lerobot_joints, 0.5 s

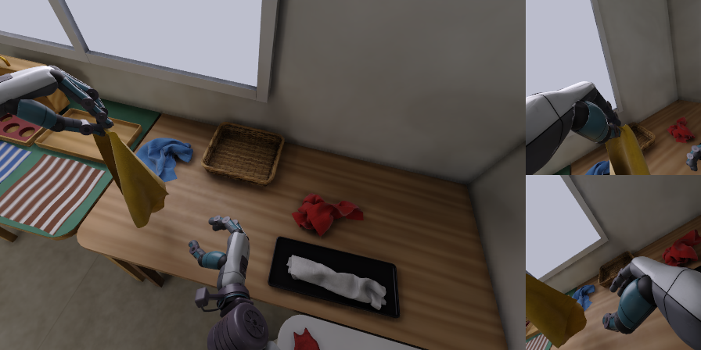R joints 63 52 -58 132 14 -41 119, 614 10 161, 16 88 -46, 98 -18 0, 50, tips 21 23 153, 30 93 155, 6 93 154. L joints 97 84 -55 137 56 -44 67, 634 239 407, 40 -42 -81, -88 6 -47, 0, tips 22 -48 154, 31 -66 156, 6 -63 155. Torso joints 410. Base. Camera 440 -192 777, 54 22 -81, 46 -89 7
{"right_j1.pos": 63.1, "right_j2.pos": 51.8, "right_j3.pos": -57.9, "right_j4.pos": 132.3, "right_j5.pos": 13.5, "right_j6.pos": -41.4, "right_j7.pos": 118.7, "right_grip.pos": 42, "right_thumb_x.pos": 21.3, "right_thumb_y.pos": 23.0, "right_thumb_z.pos": 152.8, "right_index_x.pos": 30.0, "right_index_y.pos": 93.1, "right_index_z.pos": 154.7, "right_middle_x.pos": 5.8, "right_middle_y.pos": 93.1, "right_middle_z.pos": 154.3, "left_j1.pos": 97.1, "left_j2.pos": 83.8, "left_j3.pos": -54.6, "left_j4.pos": 137.0, "left_j5.pos": 56.2, "left_j6.pos": -43.6, "left_j7.pos": 67.1, "left_grip.pos": 0, "left_thumb_x.pos": 22.1, "left_thumb_y.pos": -48.1, "left_thumb_z.pos": 154.2, "left_index_x.pos": 31.1, "left_index_y.pos": -65.5, "left_index_z.pos": 155.5, "left_middle_x.pos": 5.8, "left_middle_y.pos": -63.2, "left_middle_z.pos": 155.0, "t1.pos": 409.9, "forward.pos": 0.0, "left.pos": 0.0, "turn_left.pos": 0.0}

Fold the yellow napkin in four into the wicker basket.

{"right_j1.pos": 63.1, "right_j2.pos": 51.8, "right_j3.pos": -57.9, "right_j4.pos": 132.3, "right_j5.pos": 13.5, "right_j6.pos": -41.4, "right_j7.pos": 118.7, "right_grip.pos": 42, "right_thumb_x.pos": 21.4, "right_thumb_y.pos": 22.7, "right_thumb_z.pos": 152.8, "right_index_x.pos": 29.8, "right_index_y.pos": 93.8, "right_index_z.pos": 154.6, "right_middle_x.pos": 5.8, "right_middle_y.pos": 93.0, "right_middle_z.pos": 154.4, "left_j1.pos": 97.1, "left_j2.pos": 83.8, "left_j3.pos": -54.6, "left_j4.pos": 137.0, "left_j5.pos": 56.2, "left_j6.pos": -43.6, "left_j7.pos": 67.1, "left_grip.pos": 0, "left_thumb_x.pos": 23.4, "left_thumb_y.pos": -66.4, "left_thumb_z.pos": 148.1, "left_index_x.pos": 29.7, "left_index_y.pos": -53.0, "left_index_z.pos": 150.7, "left_middle_x.pos": 6.2, "left_middle_y.pos": -58.2, "left_middle_z.pos": 152.4, "t1.pos": 409.9, "forward.pos": 0.0, "left.pos": 0.0, "turn_left.pos": 0.0}
